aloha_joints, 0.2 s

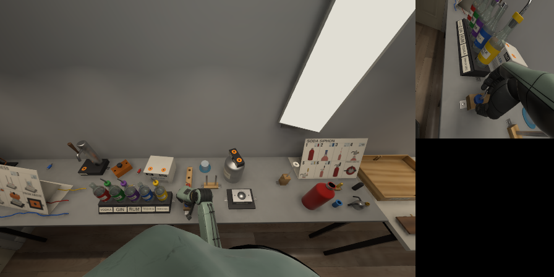R joints -61 -6 102 26 -69 -47, 194 407 73, 0 0 -100, -24 97 0, 40, tips 19 27 149, 27 86 150, 5 86 149, -16 86 146. Torso joints 821. Base. Head 51 46. Camera 81 62 982, 44 54 -72, 78 -63 0
[-1.063, -0.111, 1.782, 0.454, -1.210, -0.815, 0.35, 0.019, 0.027, 0.149, 0.027, 0.086, 0.150, 0.005, 0.086, 0.149, -0.016, 0.086, 0.146, 0.821, 0.000, 0.000, 0.000, 0.888, 0.807]

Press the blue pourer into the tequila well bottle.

[-1.064, -0.110, 1.723, 0.464, -1.155, -0.844, 0.35, 0.019, 0.027, 0.149, 0.027, 0.086, 0.150, 0.005, 0.086, 0.149, -0.016, 0.086, 0.145, 0.821, 0.000, 0.000, 0.001, 0.890, 0.807]
